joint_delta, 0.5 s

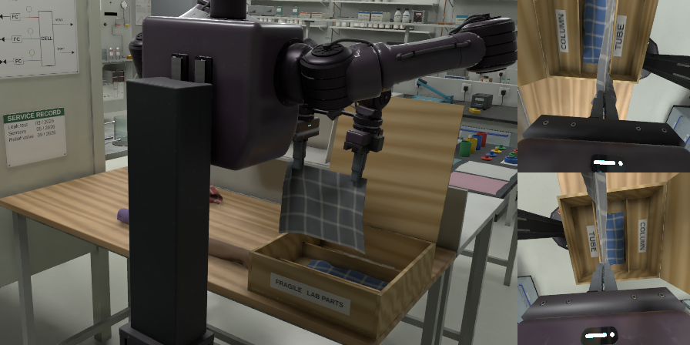R joints 111 49 -111 125 -72 10 76, 387 -153 1171, 0 11 -99, 100 0 0, 2. L joints 112 16 -110 113 -69 14 96, 387 14 1170, 0 0 -100, -100 -1 0, 2. Torso joints 940. Base. Camera -813 -713 1544, 78 56 -28, 59 -81 4

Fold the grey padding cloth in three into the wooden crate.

R500499500501499500502499 L500502500502500499500499 B483446493
